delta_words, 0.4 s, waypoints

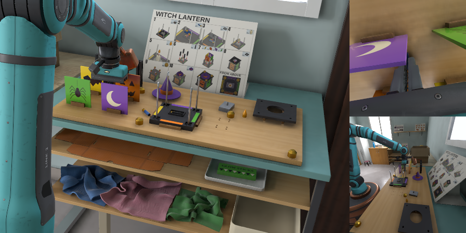R -182 568 1260, 0 100 0, -98 0 22, 4. Camera 607, 3 44 90, 100 -7 0

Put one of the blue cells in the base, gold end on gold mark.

R down 3 tipaway 0 open 2
